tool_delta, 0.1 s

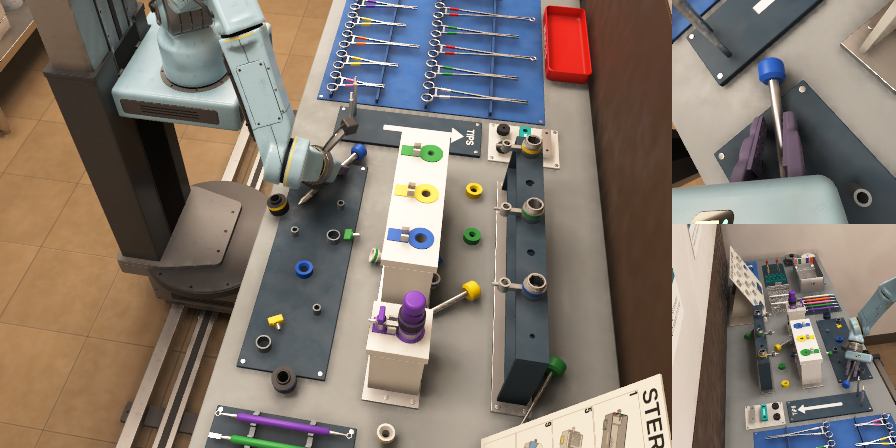R 9 902 874, 47 68 56, 76 0 -64, 20. Base. Camera 917, 0 77 63, 100 0 0

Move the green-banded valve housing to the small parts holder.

R500503500 B500500500
